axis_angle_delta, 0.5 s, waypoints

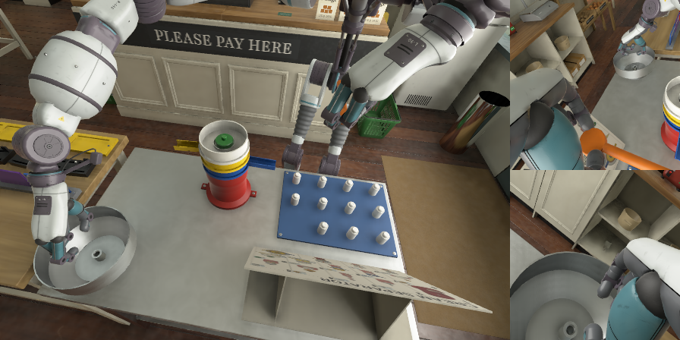R 931 -461 108, 1 0 -100, 93 37 1, 23, tips 24 28 133, 25 89 135, 8 54 93. L 617 52 427, -14 -15 -98, -86 51 4, 16, tips 25 -32 133, 26 -82 136, 9 -55 79. Camera 1017 26 712, -60 -22 -77, -37 93 3

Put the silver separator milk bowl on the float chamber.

right position: 0.0 -0.1 -0.1; rotation: 0.60 0.79 0.14 0.3; gripper: 2.3; thumb: 0.0 -0.1 0.0; index: 0.1 -0.1 0.0; middle: 0.0 0.0 -0.1
left position: -6.7 -3.1 5.6; rotation: 0.22 -0.20 -0.95 0.6; gripper: 0.1; thumb: 0.1 -1.0 -0.3; index: 0.2 1.1 -0.4; middle: 0.0 0.0 0.0
